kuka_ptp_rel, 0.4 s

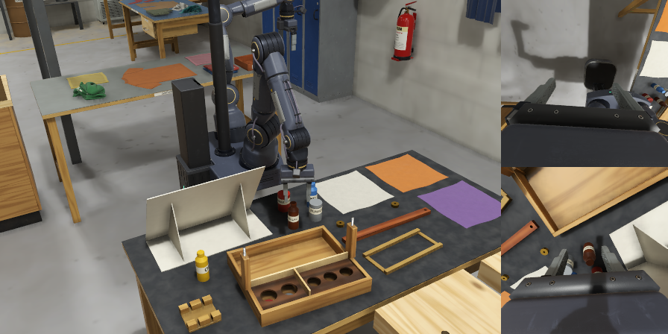R joints 58 -5 -31 130 -5 34 29, 58 -469 166, 0 -1 -100, -91 42 0, 65. L joints -8 8 3 73 -21 103 7, 407 273 482, 0 0 -100, 0 -100 0, 110. Torso joints 590. Base. Camera -620 -1711 1060, 33 81 -48, 92 -40 -4

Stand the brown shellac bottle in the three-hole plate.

R: PTP_REL {A1 0.35, A2 -0.48, A3 2.73, A4 8.69, A5 -3.45, A6 -8.11, A7 9.22}
